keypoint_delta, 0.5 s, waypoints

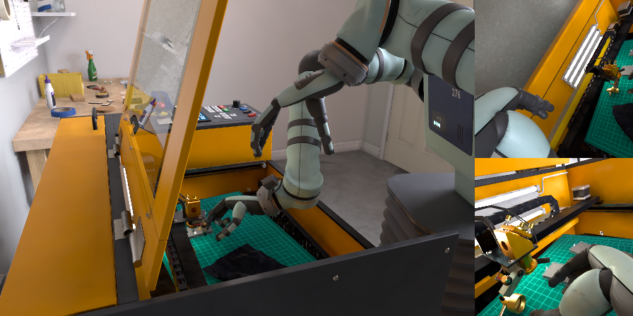R -48 416 662, -64 56 -53, -62 3 78, 20, tips 13 17 104, 13 62 105, 5 37 63. L 80 177 501, 0 100 0, 100 0 -4, 81, tips 13 10 103, 18 -89 104, 3 -90 105. Camera 459, 0 36 93, 100 0 0

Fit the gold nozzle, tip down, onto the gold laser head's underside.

R490517491496493496493495505t500500500i501501500m500500501 L501500500499500500499500501
